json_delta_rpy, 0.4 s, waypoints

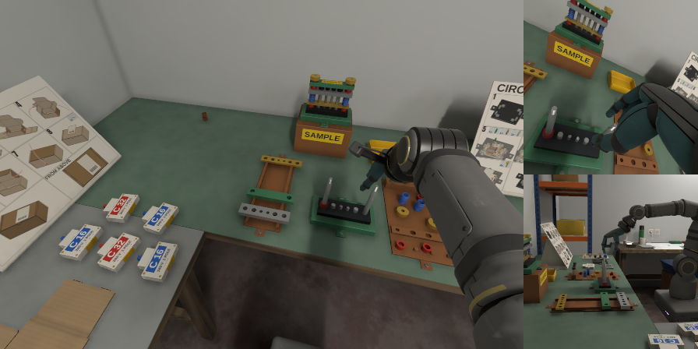R 445 44 966, 12 25 -96, 93 -36 2, 19, tips 12 17 105, 13 61 106, 5 37 62. Base. Camera 19 178 1345, 71 17 -69, 23 -97 0

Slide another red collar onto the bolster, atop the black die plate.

{"arm": {"position": {"x": -36.9, "y": -103.7, "z": -86.4}, "rotation": {"roll": 0.1, "pitch": 1.3, "yaw": -30.3}, "thumb": {"thumb_x": 0.2, "thumb_y": -0.6, "thumb_z": 0.0}, "index": {"index_x": -0.2, "index_y": -0.1, "index_z": 0.0}, "middle": {"middle_x": -0.2, "middle_y": 0.2, "middle_z": -0.4}}, "base": {"forward": -0.1, "left": 0.0, "turn_left": 0.0}}
